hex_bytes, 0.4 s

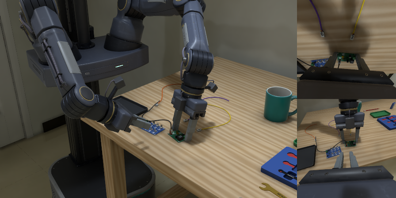R -29 529 897, 72 55 43, 51 0 -86, 18. L 86 588 941, -22 97 -13, 51 0 -86, 59. Camera 602, -1 45 89, 100 3 0

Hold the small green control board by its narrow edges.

825800766800800800D527FF8008008008008008EA
